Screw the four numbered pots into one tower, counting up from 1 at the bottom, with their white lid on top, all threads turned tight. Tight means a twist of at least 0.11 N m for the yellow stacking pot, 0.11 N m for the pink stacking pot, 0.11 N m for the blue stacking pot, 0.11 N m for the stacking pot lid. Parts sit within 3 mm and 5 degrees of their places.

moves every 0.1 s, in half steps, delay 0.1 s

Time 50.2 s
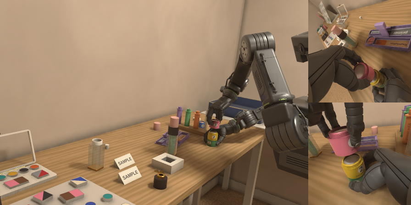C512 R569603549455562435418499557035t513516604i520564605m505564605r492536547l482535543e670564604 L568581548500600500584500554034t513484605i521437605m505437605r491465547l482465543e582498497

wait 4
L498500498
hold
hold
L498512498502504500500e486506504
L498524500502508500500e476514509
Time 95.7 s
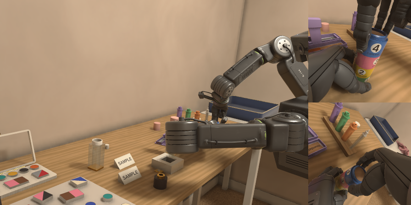C512 R568581548500600500526499596047t512509604i520569605m505568605r492534553l482533547e622499547 L568603548562561550563500422047t512491604i520431605m505431606r491466553l482467548e520564443

R503406524500468502500e564462508 Lm500499500r500500502l500500501
R502400552498462500500t500496500i500504500m500503500e573466527 Ll500500501
R503418588500460500500t500497500i500503500m500503500e574480553
R502444618500458500500e569496574 L502500502
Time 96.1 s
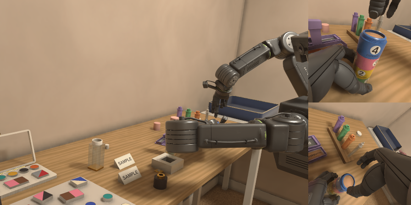C512 R568569551500600500511500599054t513506604i520573605m506572605r492534555l482533550e631493548 L568602547562561550563500422052t512493604i520428605m506429605r492466555l482467549e520564443

R503472636500458500500e563510588 Ll501500501
R503486644500458500500e559520592
R503496646502458500500e555530592
R503500648502458502500e553538588
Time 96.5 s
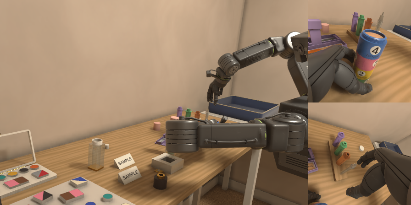C512 R568562571500600499487501599058t512504604i520575605m506575605r492534556l482533550e642494561 L568602548562561550563500422052t512493604i520428605m506428605r492466555l482467550e520564443

R503502648502458502500e551550592
R503502648502458502500e549566598
R503500648502458502500e546584602
R503502648502460502500e539592595
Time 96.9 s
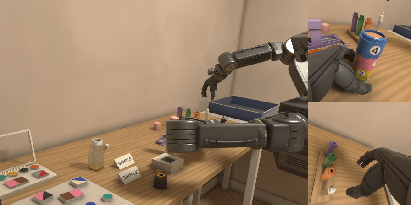C512 R568561595500600499464501593058t512504604i520575605m506575605r492534556l482533550e651501576 L568602548562561550563500422052t512493604i520428605m506428605r492466555l482467550e520564443

R503502650500460502500e531596583
R503506648500460500500
R503514646502458500500
R503534636502458502500
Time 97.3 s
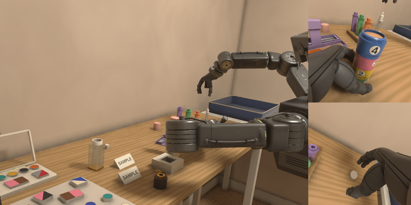C512 R568562619500600499443501582058t512504604i520575605m506575605r492534556l482533550e657515590 L568602548562561550563500422052t512493604i520428605m506428605r492466555l482467550e520564443

R502564620502458502500
R501592594502458502500
R502612562502460502500e491578530
R501616532500460502500e497570524
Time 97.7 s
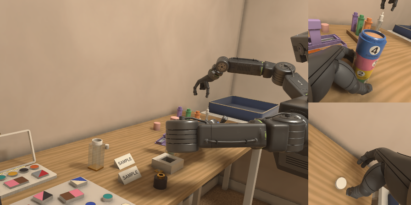C512 R568570640501600499425501567058t512504604i520575605m506575605r492534556l482533550e656528597 L568602548562561550563500422052t512493604i520428605m506428605r492466555l482467550e520564443

R500602512500464502500
R502578502500472502500
R502546498500482502500
hold
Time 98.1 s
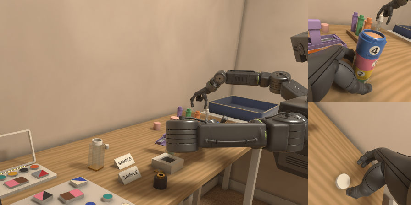C512 R568587645500600500413500550058t512504604i520575605m506575605r492534556l482533550e656538601 L568602548562561550563500422052t512493604i520428605m506428605r492466555l482467550e520564443

hold
R500500498
hold
R500500498 Lt500499500i500501500m500501500
R500514500 L500500496
